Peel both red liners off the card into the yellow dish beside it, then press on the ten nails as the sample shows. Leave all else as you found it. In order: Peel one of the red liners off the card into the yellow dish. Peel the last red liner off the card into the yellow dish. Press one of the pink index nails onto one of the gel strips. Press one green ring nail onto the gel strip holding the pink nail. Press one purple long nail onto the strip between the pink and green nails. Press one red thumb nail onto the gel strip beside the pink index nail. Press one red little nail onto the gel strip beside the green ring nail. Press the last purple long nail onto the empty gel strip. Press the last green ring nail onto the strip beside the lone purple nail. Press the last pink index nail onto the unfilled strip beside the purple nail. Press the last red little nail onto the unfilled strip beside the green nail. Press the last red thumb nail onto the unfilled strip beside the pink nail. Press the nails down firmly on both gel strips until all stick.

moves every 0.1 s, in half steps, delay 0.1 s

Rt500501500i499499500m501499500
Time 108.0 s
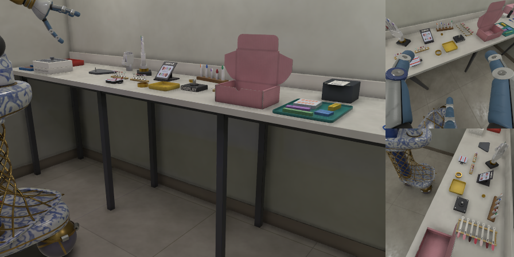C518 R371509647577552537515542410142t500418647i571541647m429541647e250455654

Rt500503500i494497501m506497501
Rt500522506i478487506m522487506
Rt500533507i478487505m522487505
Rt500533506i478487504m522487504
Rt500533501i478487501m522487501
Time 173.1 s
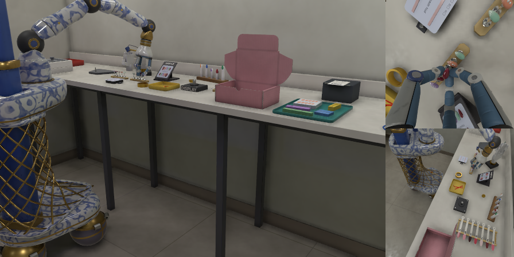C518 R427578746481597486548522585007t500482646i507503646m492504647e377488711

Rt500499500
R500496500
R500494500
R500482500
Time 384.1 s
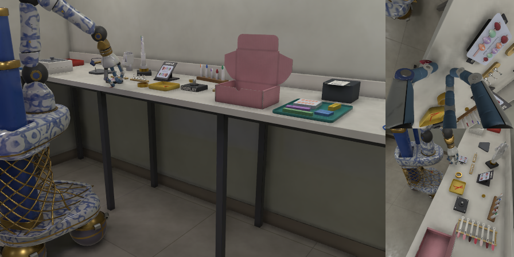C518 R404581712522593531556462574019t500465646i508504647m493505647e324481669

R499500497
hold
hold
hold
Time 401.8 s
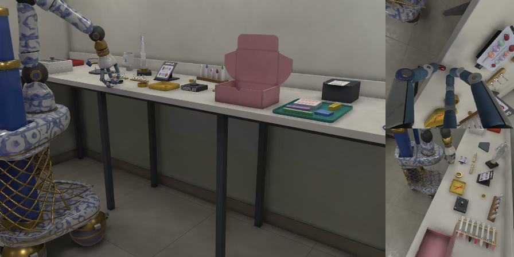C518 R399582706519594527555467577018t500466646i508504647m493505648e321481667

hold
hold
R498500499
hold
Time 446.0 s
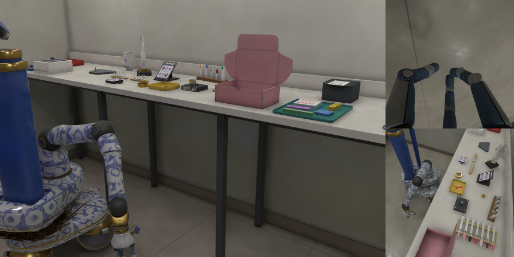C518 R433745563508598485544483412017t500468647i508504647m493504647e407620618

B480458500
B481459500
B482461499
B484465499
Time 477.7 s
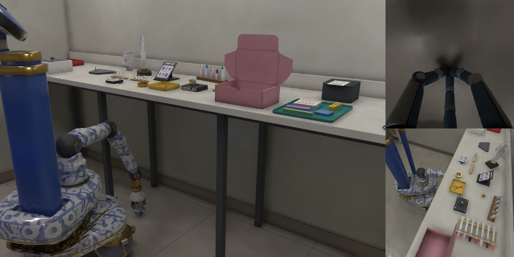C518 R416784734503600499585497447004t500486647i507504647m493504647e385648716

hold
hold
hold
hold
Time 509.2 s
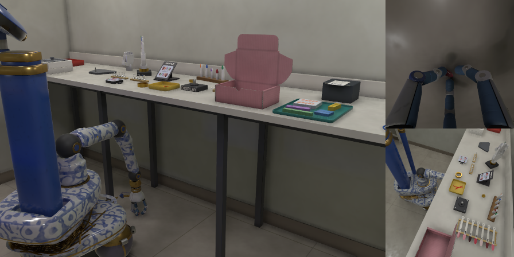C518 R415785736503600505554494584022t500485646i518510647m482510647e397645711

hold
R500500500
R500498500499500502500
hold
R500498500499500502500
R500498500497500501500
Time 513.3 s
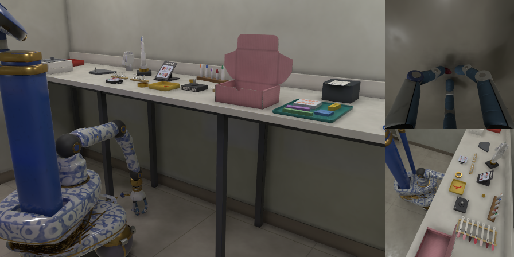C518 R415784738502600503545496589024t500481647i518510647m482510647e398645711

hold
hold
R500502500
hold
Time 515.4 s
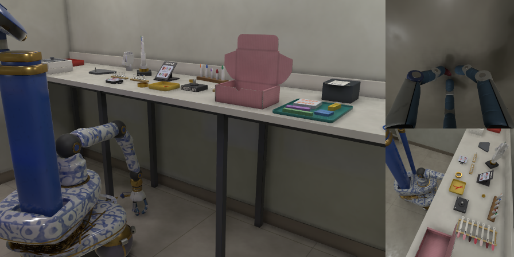C518 R416784737502600503543496590024t500481647i518510647m482510647e398646711

hold
hold
Rt500500501
Rt500501500
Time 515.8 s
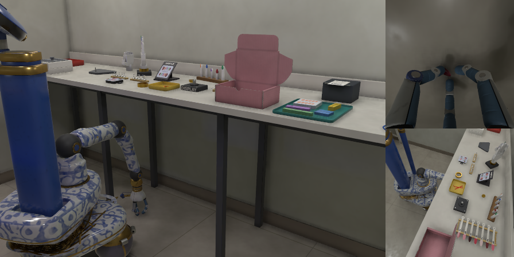C518 R416785737502600503543496590025t500480647i518510647m482510647e398646711

Rt500502500
hold
hold
hold
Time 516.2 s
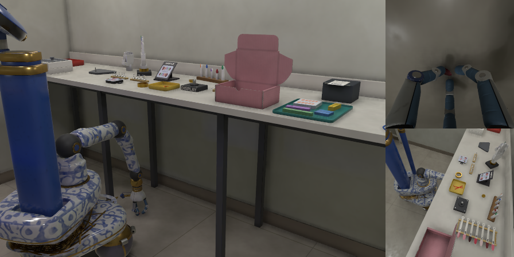C518 R415784737502600503543496590024t500482647i518510647m482510647e398646711

Rt500499500
Rt500499499
hold
Rt500499500
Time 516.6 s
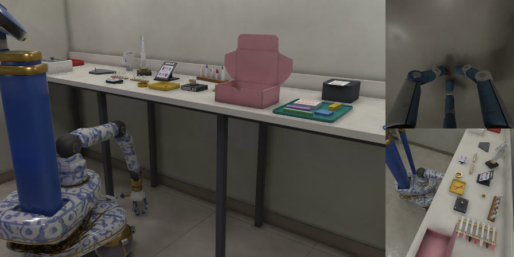C518 R416784737502600503543496590024t500481646i518510647m482510647e398646711

hold
hold
hold
Rt500501501
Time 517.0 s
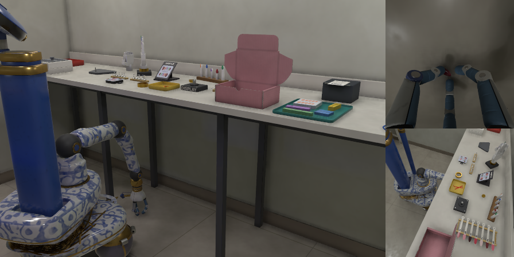C518 R416785737502600503543496590025t500480646i518510647m482510647e398646711

hold
hold
hold
Rt500500499
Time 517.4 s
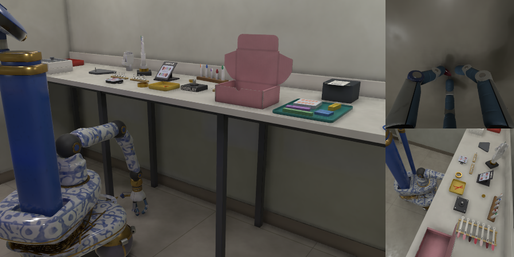C518 R415784737502600503543496590024t500481647i518510647m482510647e398646711

Rt500499500
Rt500499499
hold
hold
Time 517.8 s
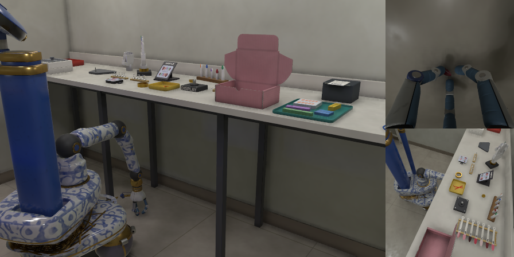C518 R416784737502600503543496590024t500481646i518510647m482510647e398646711

hold
hold
hold
hold
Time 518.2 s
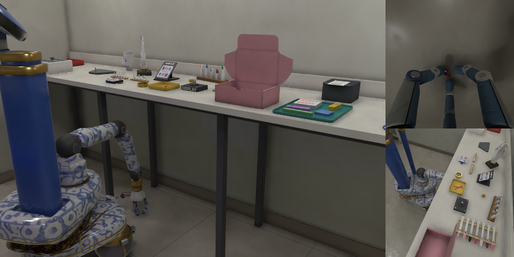C518 R416785737502600503543496590025t500480646i518510647m482510647e398646711

hold
Rt500501501
hold
hold
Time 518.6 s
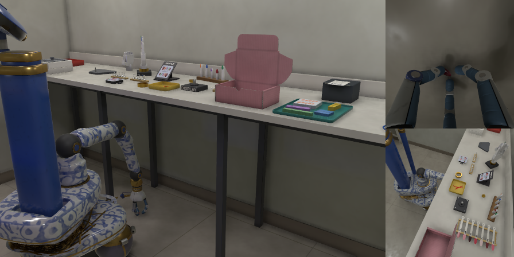C518 R416785737502600503543496590024t500481647i518510647m482510647e398646711

hold
hold
Rt500499500
Rt500499499
hold
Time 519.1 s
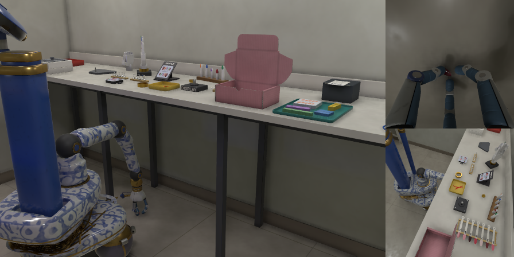C518 R416784737502600503543496590024t500481647i518510647m482510647e398646711

hold
hold
hold
Rt500501501
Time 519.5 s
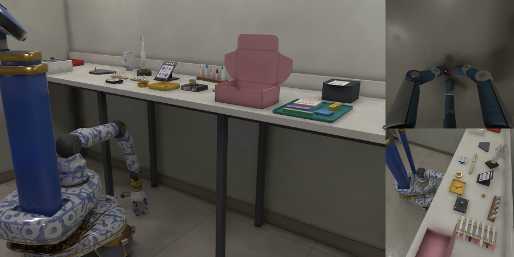C518 R416785737502600503543496590025t500480646i518510647m482510647e398646711

R498500499
hold
hold
hold
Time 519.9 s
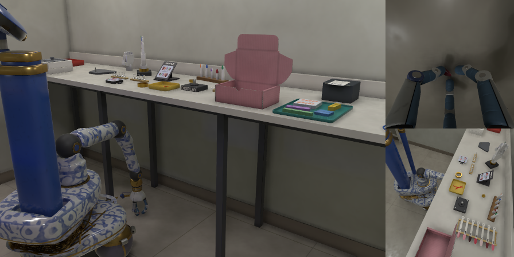C518 R415784737502600503543496590024t500481647i518510647m482510647e398646711

Rt500499500
hold
hold
hold
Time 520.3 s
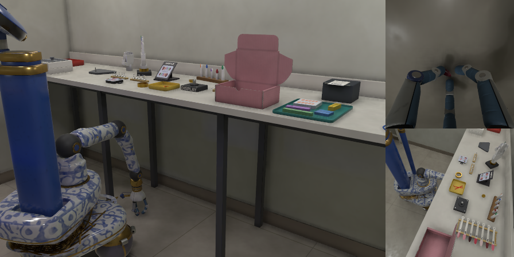C518 R415785737502600503543496590024t500481647i518510647m482510647e398646711

R501500498t500499500
hold
hold
hold
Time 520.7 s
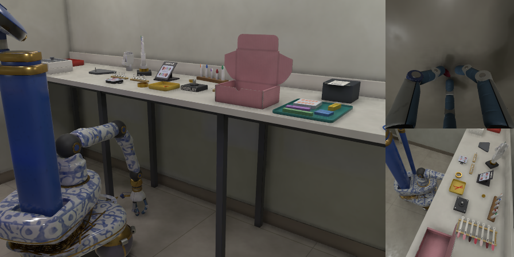C518 R415785737502600503543496590024t500481647i518510647m482510647e398646711

Rt500501500
hold
hold
hold
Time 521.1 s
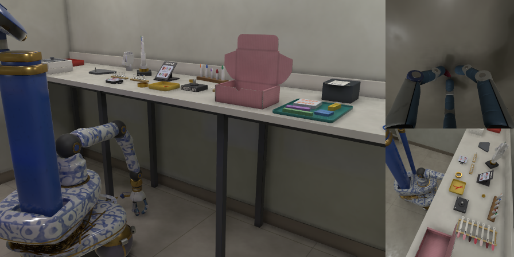C518 R415785737502600503543496590024t500481647i518510647m482510647e398646711

hold
hold
Rt500499500
hold
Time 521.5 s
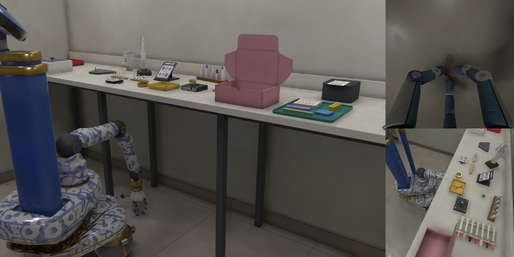C518 R415785737502600503543496590024t500481647i518510647m482510647e398646711

Rt500498501
hold
Rt500500501
R498502499
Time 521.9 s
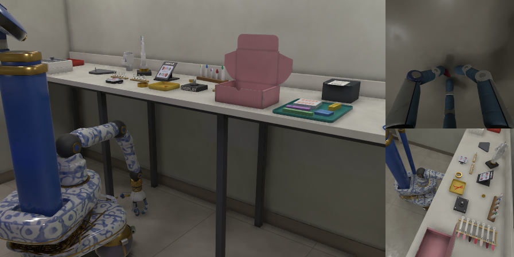C518 R415784737502600503543496590024t500481647i518510647m482510647e398645711

Rt500501500
Rt500500499
R500502500
hold
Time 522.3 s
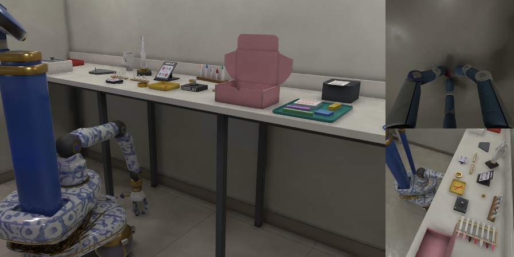C518 R415785737502600503543496590024t500481646i518510647m482510647e398646711

Rt500499500
R500500500t500499501i501501500
hold
Rt500500501
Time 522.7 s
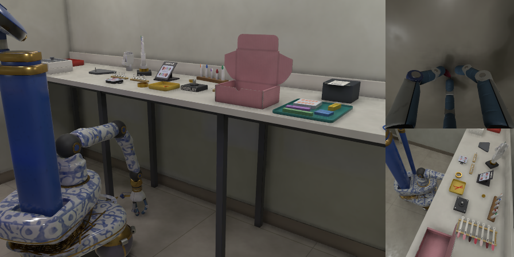C518 R415785737502600503543496590025t500481647i518511647m482510647e398646711

Ri499499500m501499500
Rt500499500i499499500
hold
Rt500498500i499500500m501500500
Ri499500500m501500500
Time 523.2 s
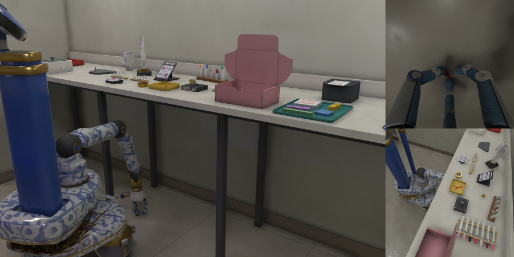C518 R415785737502600503543496590023t500481646i518510647m483510647e398646711

Rt500498501
Rt500499501i499499500m501499500
Rt500500501
Ri499499500m501499500
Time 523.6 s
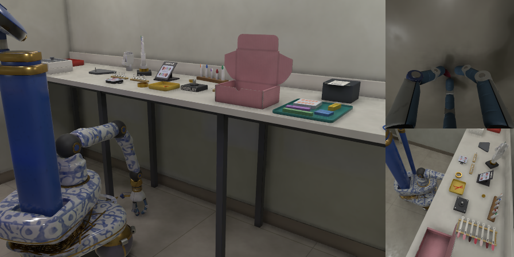C518 R415785737502600503543496590022t500481647i517510647m484509647e398646711

hold
Ri499499500m501500500
Rt500499500
Rt500498500i499500500m501500500
Ri499500500m501499500
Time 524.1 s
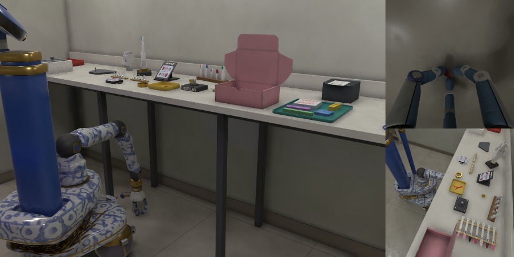C518 R415785737502600503543496590020t500481647i515509647m485509646e398646711

hold
Ri499499500m501499500
hold
Rt500499501i499499500m501500500
hold
Rt500500501i499500500m501499500
hold
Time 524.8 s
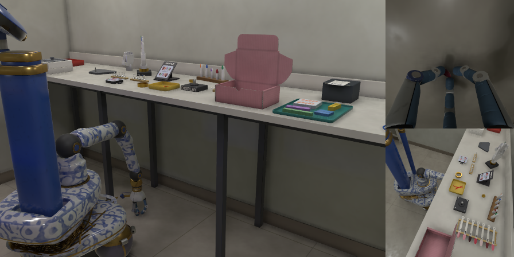C518 R415785737502600503543496590018t500481647i514508647m486508646e398646711

Ri499500500m501499500
Ri499499500
Rt500499500m501500500
Rt500498500i499499500
Rm501500500
Ri499500500
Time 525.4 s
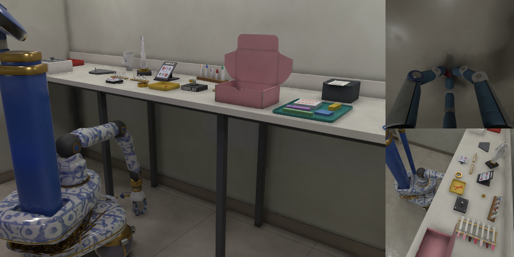C518 R415785737502600503543496590016t500481647i512507647m488507646e398646711

Rm501499500
Rt500499500i499499500
Rm501499500
Ri499499500
Rt500500501m501499500
Rt500501501i499500500
hold
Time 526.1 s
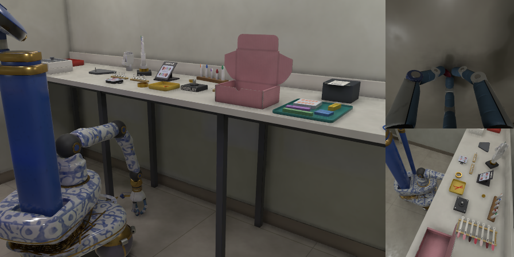C518 R415785737502600503543496590013t500481646i511506647m489506646e398646711

Ri499500500m501500500
Ri499499500m501500500
Rt500498500
Ri499499500m501499500
hold
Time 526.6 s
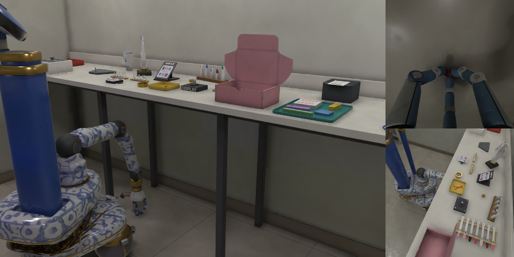C518 R415785737502600503543497590012t500481647i510506647m490506646e398646711

Ri499500500
Rt500499500m501500500
Ri499499500m501500500
hold
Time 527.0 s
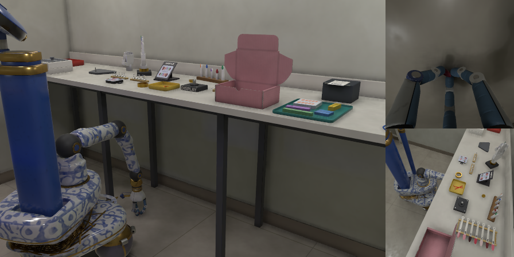C518 R415785737502600503543496590011t500481646i509505647m491505646e398646711

Rt500501500i499499500m501499500
hold
Ri499500500
Rt500500501m501499500
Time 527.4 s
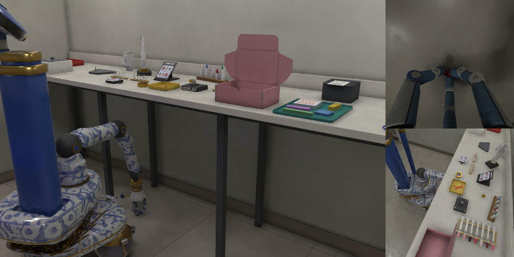C518 R415785737502600503543496590009t500481646i508505647m492504647e398646711

Ri499500500
hold
Ri499499500m501500500
Rt500499500
